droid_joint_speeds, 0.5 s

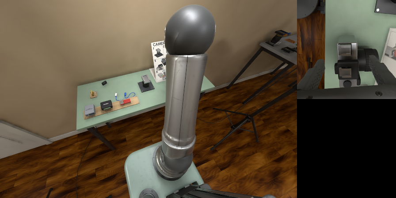R joints 8 20 -24 106 10 55 44, 460 -221 160, 0 0 -100, 98 17 0, 78. Torso joints 463. Base. Camera 1 124 665, 56 -21 -81, -35 -94 0

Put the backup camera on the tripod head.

[0.00, 0.06, 0.00, 0.04, 0.04, -0.08, 0.07, 0.29, 0.000, 0.000, 0.000, 0.000]
